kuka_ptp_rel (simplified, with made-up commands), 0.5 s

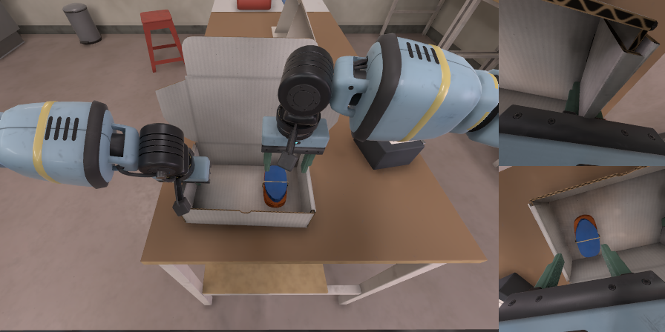R joints 120 26 -90 102 84 -89 79, 508 -79 108, 9 0 -100, 5 100 0, 68. L joints 122 35 -111 111 -119 67 -96, 530 138 20, 36 -2 -93, 4 100 -1, 9. Torso joints 351. Base. Head 0 52. Camera 207 0 485, 62 0 -78, 0 -100 0

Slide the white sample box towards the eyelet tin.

R: PTP_REL {A1 2.04, A2 10.11, A3 -0.07, A4 14.92, A5 -8.40, A6 0.49, A7 4.84}
L: PTP_REL {A1 -0.05, A2 0.04, A3 -0.02, A4 -0.02, A5 -0.04, A6 -0.06, A7 -0.02}
L: GRIP(8.8)
